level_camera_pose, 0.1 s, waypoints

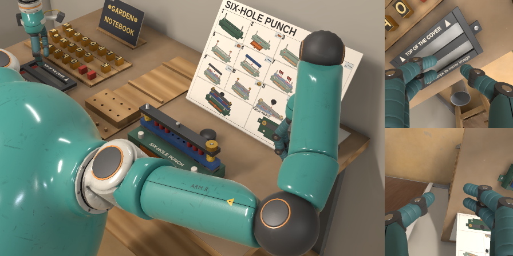R 215 696 759, 0 100 0, -86 0 50, 40, tips 0 -29 146, 12 28 146, -12 28 146. L -420 803 1289, 1 100 -1, 13 -1 -99, 32, tips 0 25 145, 12 -24 147, -12 -24 147. Base. Camera 909, 0 64 77, 100 -1 0
R554674440500600500414500550040t500500500i500500500m500500500 L395701572501600499513499401032t500500500i500500500m500500500 B500500500

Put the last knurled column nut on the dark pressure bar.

R554674440500600500414500551040 L375703589500600500534500406033 B499500500
